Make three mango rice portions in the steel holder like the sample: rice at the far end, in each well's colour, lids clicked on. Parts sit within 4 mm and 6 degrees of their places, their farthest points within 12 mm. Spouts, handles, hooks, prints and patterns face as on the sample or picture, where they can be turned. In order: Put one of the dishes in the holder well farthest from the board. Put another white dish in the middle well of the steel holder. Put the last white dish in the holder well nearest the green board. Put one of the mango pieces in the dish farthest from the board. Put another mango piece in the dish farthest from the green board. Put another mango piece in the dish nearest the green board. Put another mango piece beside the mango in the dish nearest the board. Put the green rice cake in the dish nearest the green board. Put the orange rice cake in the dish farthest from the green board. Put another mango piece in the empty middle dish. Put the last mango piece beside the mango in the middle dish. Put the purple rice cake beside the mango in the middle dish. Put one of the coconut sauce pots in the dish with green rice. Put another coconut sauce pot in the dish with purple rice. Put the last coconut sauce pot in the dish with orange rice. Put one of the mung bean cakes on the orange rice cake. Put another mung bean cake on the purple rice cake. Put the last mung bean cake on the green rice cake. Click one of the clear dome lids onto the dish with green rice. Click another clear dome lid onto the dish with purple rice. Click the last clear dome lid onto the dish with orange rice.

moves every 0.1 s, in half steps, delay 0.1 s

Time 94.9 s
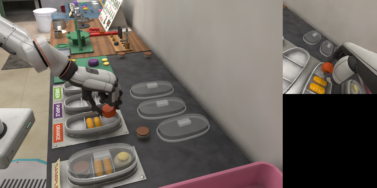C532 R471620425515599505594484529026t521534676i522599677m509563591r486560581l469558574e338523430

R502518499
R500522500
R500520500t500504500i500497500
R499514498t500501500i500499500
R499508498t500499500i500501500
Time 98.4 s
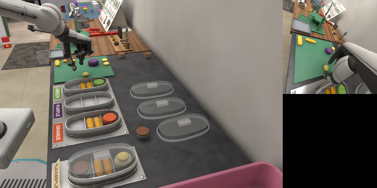C532 R422618515504600502532497595019t521538676i521595678m509562605r486557594l470556585e336523420

R448498598502470504500
R447500596502470504500
R447502596502472504500
R447506596502472504500
R450512593502472504500
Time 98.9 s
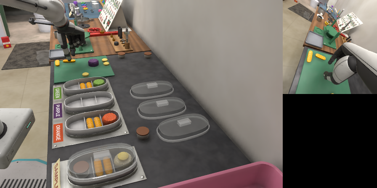C532 R409619539502600500507500600019t521538676i521595678m509562605r486557594l470556585e346522428

R459520574502476504500
R473524548501484502500
R486516523503492501500
R497506508
hold
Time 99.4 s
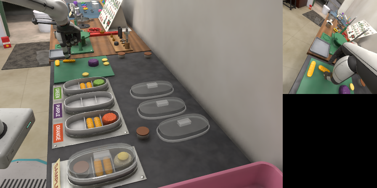C532 R401624554501600499491501600019t521538676i521595678m509562605r486557594l470556585e354524440

hold
hold
R499498498
R498498496
R500498496i500499500
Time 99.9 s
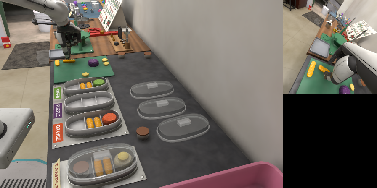C532 R401624554500600500491500600019t521538676i521595678m509562605r486557594l470556585e354524440

hold
Rm499500500
R499498498
hold
R499496498
R499494498i501500500
R504488490500502500500
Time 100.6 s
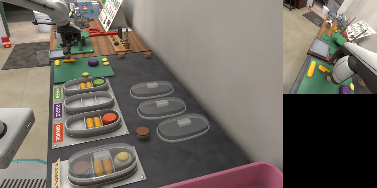C532 R401623554500600500491500600019t521538676i522595678m508562605r486557594l470556585e354523440

R513480473500508500500
R523480447501516502500
R538486419500524500500
R544494403500528500500
R546498398498530501500
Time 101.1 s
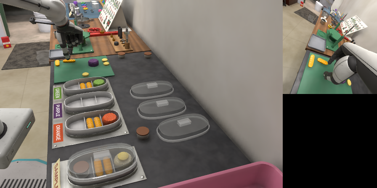C532 R407619540500600501506499600019t521538676i523595678m508562605r486557594l470556585e349522431

R548500397497530499500
R549500395497530499500
R547500396497528499500
R547500396496528500500
R548500397496528500500
